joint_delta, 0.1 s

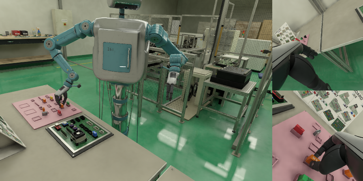R joints 21 68 -93 114 -18 -70 131, 237 -375 32, 4 -3 -100, 84 -55 5, 1, tips 15 35 123, 16 58 125, 7 44 66. L joints -44 37 33 144 41 -67 14, 257 376 229, 0 0 -100, -100 0 0, 96, tips 15 12 123, 21 -106 124, 4 -106 125. Torso joints 505. Base. Camera 1206 347 622, -91 -16 -38, -20 98 6

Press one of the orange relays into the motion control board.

R506509505523510488487499t501510497i502490497m500500498 B500500500
